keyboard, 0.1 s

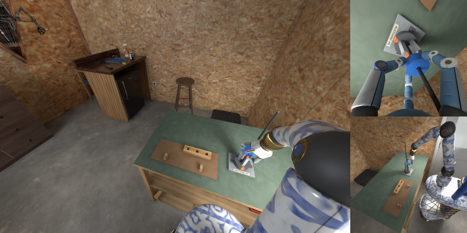R 421 576 361, 8 96 29, 30 -30 91, 46, tips 0 -14 147, 35 20 147, -34 19 147. Base. Camera 1558, 0 64 77, 100 0 0

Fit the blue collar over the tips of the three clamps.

> f3 x15
